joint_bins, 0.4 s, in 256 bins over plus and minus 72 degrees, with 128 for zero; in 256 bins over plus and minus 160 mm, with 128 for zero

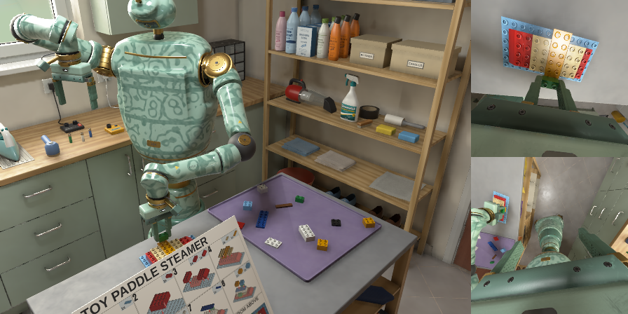R joints 126 25 -99 99 -96 111 -145, 403 -84 446, 0 0 -100, 0 -100 0, 110. L joints 49 33 -63 87 89 -106 134, 464 204 60, 0 -1 -100, 82 -57 0, 31. Torso joints 448. Base. Camera 1313 772 838, -83 -31 -45, -35 94 -1

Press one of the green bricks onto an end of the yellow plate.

128 128 128 128 128 128 128 255 128 127 128 127 127 129 128 49 128 128 128 128
